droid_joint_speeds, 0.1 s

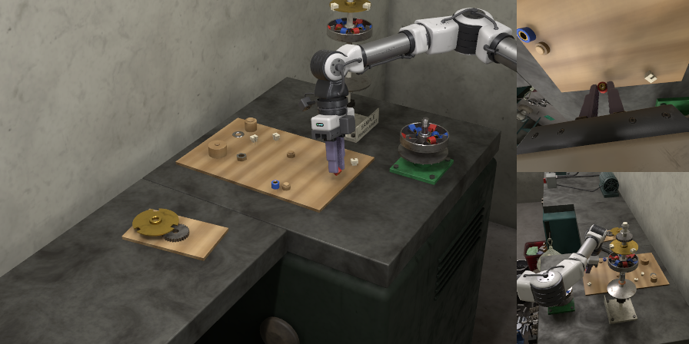R joints 50 95 -92 95 -69 84 62, 747 27 905, -13 24 -96, -33 -92 -19, 17. Torso joints 618. Base. Camera 464 1569 1856, 25 -82 -52, -96 -27 -3

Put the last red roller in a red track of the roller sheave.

[-0.51, -0.16, -0.13, -1.04, 0.73, 0.80, -0.02, 0.87, 0.000, 0.000, 0.000, 0.00]
